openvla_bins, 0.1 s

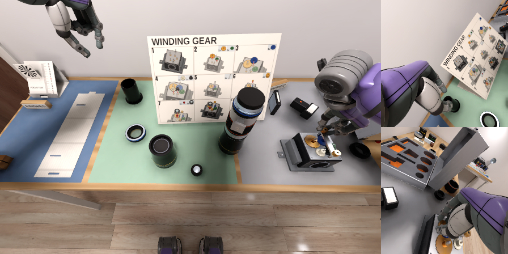R 412 5 482, 0 54 84, 97 20 -13, 9, tips 16 33 125, 25 56 125, 5 57 126, -10 43 56. L -220 -179 355, 0 54 84, -50 73 -47, 11, tips 15 -28 124, 15 -65 126, 6 -44 74, -10 -40 66. Base. Head 0 57. Camera 524, 0 -54 -84

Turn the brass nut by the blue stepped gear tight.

128 128 128 128 113 104 27 128 127 128 128 128 128 128 129 128 128 128 128 128 128 128 128 128 128 31 128 128 128 128 128 128 128 128 128 128 128 128 128 128 128 128 128
